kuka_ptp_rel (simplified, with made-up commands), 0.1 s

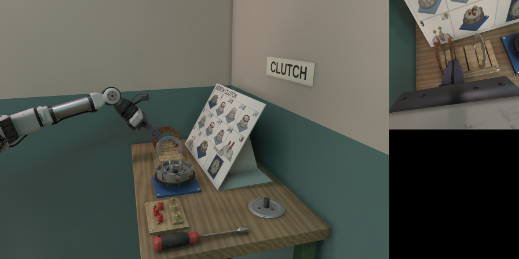R joints -82 89 80 88 78 57 18, 827 294 100, 66 -25 -71, -36 -93 -1, 2. Torso joints 572. Base. Camera 345 -682 464, 53 79 -31, 82 -57 -2

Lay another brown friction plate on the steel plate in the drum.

PTP_REL {A1 0.07, A2 0.32, A3 -0.24, A4 -0.10, A5 -0.24, A6 0.23, A7 -0.09}
GRIP(0.5)
